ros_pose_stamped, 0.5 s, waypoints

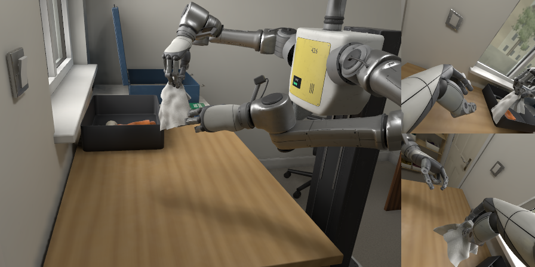R 602 13 314, 0 0 -100, 71 70 0, 1, tips 18 45 132, 25 64 136, 8 62 134, -11 47 60. L 573 221 261, 15 -90 -41, -99 -16 0, 29, tips 15 -28 135, 26 -73 135, 7 -73 135, -11 -43 71. Base. Camera 791 1065 551, -24 -90 -36, -97 23 5
right_pose: {position: {x: 0.6019, y: 0.0127, z: 0.3144}, orientation: {x: -0.385, y: -0.923, z: 0.002, w: 0.001}}
right_gripper: {position: 0.0011}
right_thumb: {thumb_x: 0.0179, thumb_y: 0.0455, thumb_z: 0.1320}
right_index: {index_x: 0.0247, index_y: 0.0639, index_z: 0.1357}
right_middle: {middle_x: 0.0077, middle_y: 0.0617, middle_z: 0.1344}
right_ring: {ring_x: -0.0109, ring_y: 0.0466, ring_z: 0.0600}
left_pose: {position: {x: 0.5731, y: 0.2214, z: 0.2606}, orientation: {x: 0.640, y: -0.542, z: 0.415, w: 0.352}}
left_gripper: {position: 0.0287}
left_thumb: {thumb_x: 0.0149, thumb_y: -0.0283, thumb_z: 0.1346}
left_index: {index_x: 0.0259, index_y: -0.0733, index_z: 0.1354}
left_middle: {middle_x: 0.0068, middle_y: -0.0733, middle_z: 0.1354}
left_ring: {ring_x: -0.0108, ring_y: -0.0433, ring_z: 0.0712}
base: {forward: 0.0000, left: 0.0000, turn_left: 0.000}

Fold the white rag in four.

right_pose: {position: {x: 0.6083, y: 0.0198, z: 0.3535}, orientation: {x: -0.480, y: -0.877, z: 0.002, w: -0.002}}
right_gripper: {position: 0.0000}
right_thumb: {thumb_x: 0.0200, thumb_y: 0.0657, thumb_z: 0.1226}
right_index: {index_x: 0.0230, index_y: 0.0497, index_z: 0.1302}
right_middle: {middle_x: 0.0062, middle_y: 0.0499, middle_z: 0.1285}
right_ring: {ring_x: -0.0109, ring_y: 0.0466, ring_z: 0.0599}
left_pose: {position: {x: 0.5730, y: 0.2215, z: 0.2606}, orientation: {x: 0.640, y: -0.542, z: 0.415, w: 0.352}}
left_gripper: {position: 0.0288}
left_thumb: {thumb_x: 0.0145, thumb_y: -0.0281, thumb_z: 0.1346}
left_index: {index_x: 0.0259, index_y: -0.0736, index_z: 0.1353}
left_ring: {ring_x: -0.0108, ring_y: -0.0434, ring_z: 0.0707}
